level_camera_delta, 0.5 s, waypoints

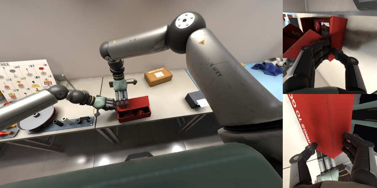R -112 487 333, 5 94 -34, 17 -34 -92, 70, tips 0 -44 145, 23 43 146, 0 43 147, -23 42 147. L -185 573 331, 69 71 13, -70 71 -12, 3, tips 0 12 145, 23 -9 146, 0 -10 146, -23 -10 146. Base. Head -9 52. Camera 665, 0 79 62, 100 0 0

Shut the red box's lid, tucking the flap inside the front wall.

R506504487516494503489t500508499i500495500m500495500r500496499 L510516477500494501501t500500500i500499500m500498501r500499500 B500500500 E501500
